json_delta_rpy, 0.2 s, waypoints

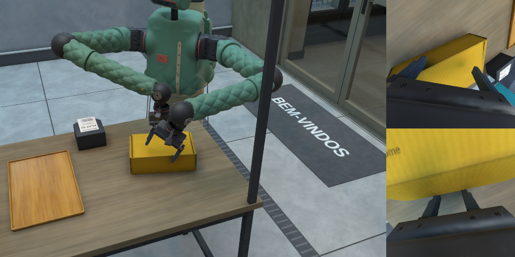R 734 128 23, 18 7 -98, 35 -94 0, 50. L 926 180 101, -7 -41 -91, -16 -89 42, 110. Base. Camera 2167 573 1036, -82 -18 -54, -22 97 2

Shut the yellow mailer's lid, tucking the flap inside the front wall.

{"right": {"position": {"x": 9.3, "y": 3.2, "z": 12.3}, "rotation": {"roll": 0.0, "pitch": -0.2, "yaw": -0.1}}, "left": {"position": {"x": -2.1, "y": -1.0, "z": 2.4}, "rotation": {"roll": 0.1, "pitch": -0.2, "yaw": 0.2}}}
